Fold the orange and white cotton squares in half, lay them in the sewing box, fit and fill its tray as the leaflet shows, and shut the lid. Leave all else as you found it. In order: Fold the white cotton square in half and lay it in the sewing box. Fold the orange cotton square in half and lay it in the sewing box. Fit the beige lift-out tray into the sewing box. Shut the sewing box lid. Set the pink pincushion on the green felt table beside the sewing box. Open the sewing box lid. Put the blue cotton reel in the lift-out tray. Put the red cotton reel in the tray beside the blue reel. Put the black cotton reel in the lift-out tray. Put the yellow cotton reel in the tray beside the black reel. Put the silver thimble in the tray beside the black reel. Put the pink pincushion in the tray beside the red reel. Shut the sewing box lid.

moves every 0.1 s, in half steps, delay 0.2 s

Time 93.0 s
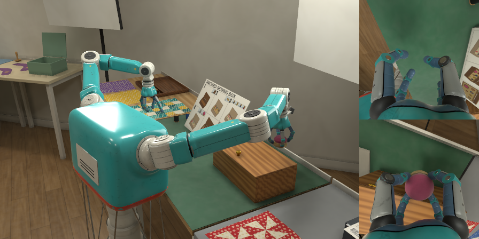C523 R602670576511599509495510401051t500469622i532500623m500533623r468500623e559620509 L454665671500600500552500585029t500521623i537500623m500479623r425500622e382601677

R406458494502468501500
R401472491501468503500
R396484487499468502500
R395490489500468500500
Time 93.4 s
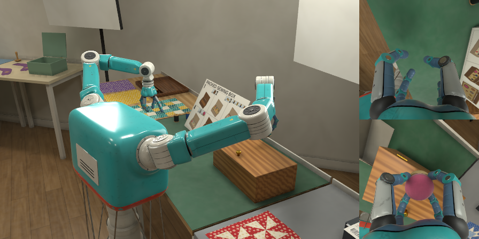C523 R582656576508599512523510403051t500469622i532500623m500533623r468500623e557613502 L454665670500600500552500585029t500521623i537500623m500479623r425500622e382601677

R396494487500468500500e492484476
R396496487499468502500
R395502489499468502500
R397508490500468500500
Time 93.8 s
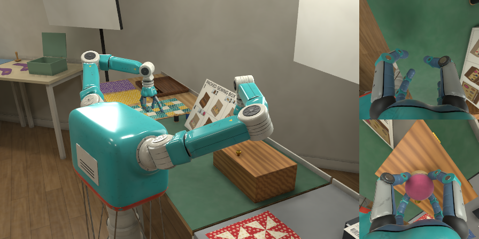C523 R559655573505599513546509412051t500469622i532500623m500533623r468500623e556609495 L454665670500600500552500585029t500521623i537500623m500479623r425500622e382601677

R400520492500468500500
R401530495501468503500
R412546500499468502500
R424560508500468500500e507514538
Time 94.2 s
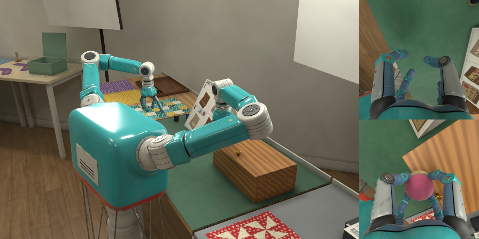C523 R536658572502599514566509425051t500469622i532500623m500533623r468500623e555608494 L454665670500600500552500585029t500521623i537500623m500479623r425500622e382601677

R438576515500468500500e509524544
R453584517499468502500
R464590519499468502500
R474586519502470501500
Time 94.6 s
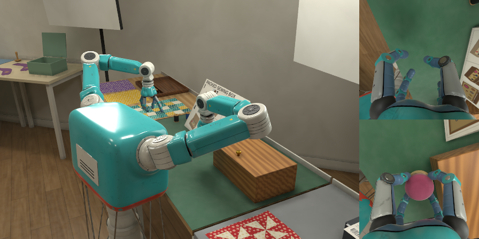C523 R521673574498599513582509443051t500469622i532500623m500533623r468500623e557612502 L454665670500600500552500585029t500521623i537500623m500479623r425500622e382602677

R483576515502476501500
R491564513500480500500
R496548507500488500500
R499534502
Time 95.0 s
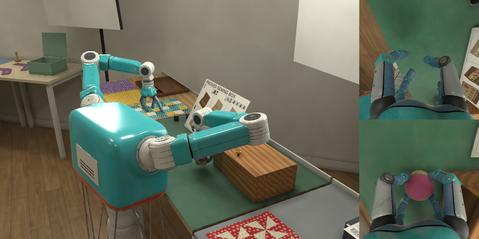C523 R516692577494599513592510461051t500469622i532500623m500533623r468500623e559623511 L454665670500600500552500585029t500521623i537500623m500479623r425500622e382602677

R498524499e501510506
R498514499
R500506500501500498500
hold
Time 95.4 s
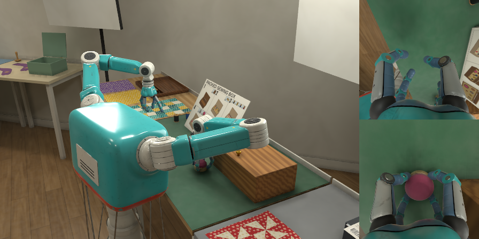C523 R516699578494599512593510464051t500469622i532500623m500533623r468500623e559629514 L454665670500600500552500585029t500521623i537500623m500479623r425500622e382602677

hold
hold
R500498500500500500500
hold
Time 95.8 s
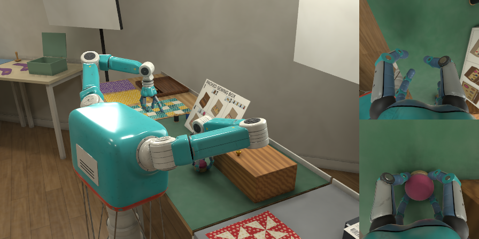C523 R516700578494599513593510465051t500469622i532500623m500533623r468500623e559629514 L454665670500600500552500585029t500521623i537500623m500479623r425500622e382602677

hold
hold
R498498499500500500500
hold
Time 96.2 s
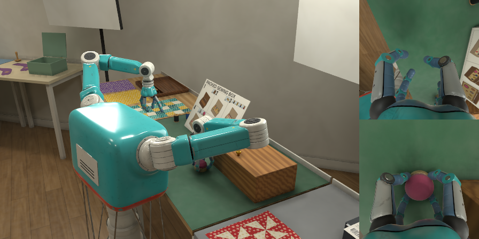C523 R516700578494599513593510465051t500469622i532500623m500533623r468500623e560629514 L454665670500600500552500585029t500521623i537500623m500479623r425500622e382602677

hold
hold
Rt500510497i484501495m499483494r517501494
Rt500503499i495500499m500495499r505500499
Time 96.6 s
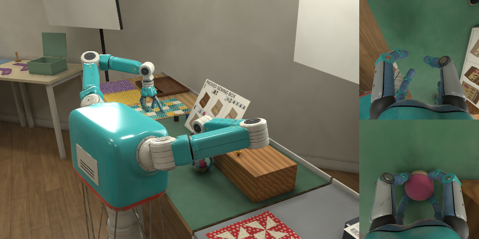C523 R516699578494599513593511465051t500469622i532500623m500533623r468500623e560629514 L454665670500600500552500585029t500521623i537500623m500479623r425500622e382602677

Rt500499500i501500500m500501500r499500500
Rt500498500i502500500m500502500r498500500
Rt500497500i503500500m500503500r497500500
Rt500496500i504500500m500504500r495500500
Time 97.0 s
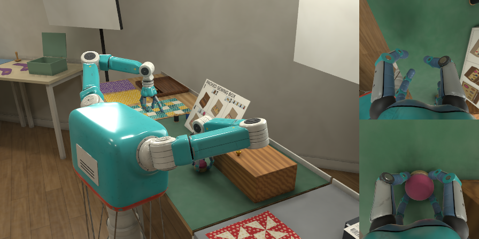C523 R516699578494599513593510465054t500467622i534500623m500534623r467500623e560629514 L454665670500600500552500585029t500521623i537500623m500479623r425500622e382602677

Rt500494500i505500500m500505500r495500500
Rm500503500
Rt500497501
hold
